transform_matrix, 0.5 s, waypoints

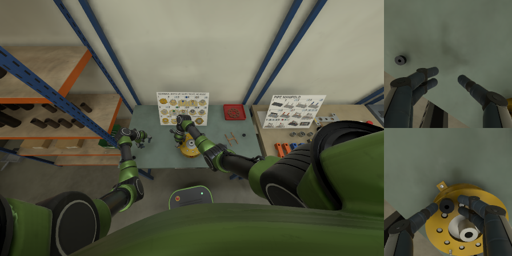R 505 -1 909, 2 0 -100, 78 -63 1, 35, tips 0 -26 146, 12 26 147, -12 25 147. L 542 264 919, 0 0 -100, 45 -89 0, 35, tips 0 26 145, 12 -25 147, -12 -26 147. Base. Head -11 60. Camera 100 -11 1827, 49 -9 -87, -19 -98 0
right matrix: 0.626 0.780 0.018 0.505 0.780 -0.626 0.001 -0.001 0.012 0.013 -1.000 0.909; gripper: 0.035; thumb: 0.000 -0.026 0.146; index: 0.012 0.026 0.147; middle: -0.012 0.025 0.147
left matrix: 0.891 0.454 -0.001 0.542 0.454 -0.891 -0.002 0.264 -0.002 0.001 -1.000 0.919; gripper: 0.035; thumb: 0.000 0.026 0.145; index: 0.012 -0.025 0.147; middle: -0.012 -0.026 0.147
base: 0.000 0.000 0.000
head: -0.186 1.050

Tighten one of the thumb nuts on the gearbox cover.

right matrix: -0.642 0.767 -0.001 0.503 0.767 0.642 0.002 0.001 0.002 0.001 -1.000 0.911; gripper: 0.034; thumb: 0.000 -0.027 0.146; index: 0.012 0.025 0.147
left matrix: 0.891 0.454 -0.001 0.542 0.454 -0.891 -0.003 0.264 -0.002 0.002 -1.000 0.919; gripper: 0.034; thumb: 0.000 0.027 0.145
